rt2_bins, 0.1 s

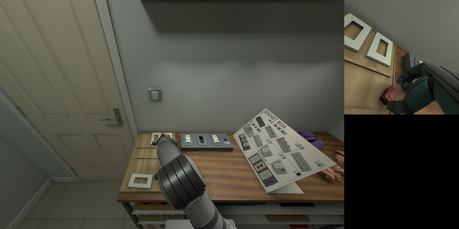R 518 154 58, 0 -1 -100, 88 -48 0, 37, tips 12 14 105, 20 64 105, 5 64 105. Base. Camera 28 159 677, 82 0 -57, 0 -100 0

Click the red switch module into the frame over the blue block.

0 128 127 128 127 128 128 135 128 128 128 128 128 128 128 128 128 128 128 128
